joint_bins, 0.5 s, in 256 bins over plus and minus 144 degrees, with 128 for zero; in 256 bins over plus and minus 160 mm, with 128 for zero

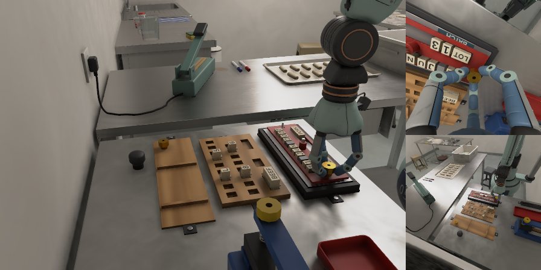R joints 3 8 143 2 22 -96, 275 -14 47, 0 1 -100, -2 100 1, 20, tips 0 -17 146, 17 9 146, -15 9 146. Torso joints 289. Base. Camera 560 527 420, -6 -89 -46, -100 8 -3

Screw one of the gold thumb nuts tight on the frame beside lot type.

128 128 128 128 128 186 10 128 128 128 128 128 128 128 128 128 128 128 128 128
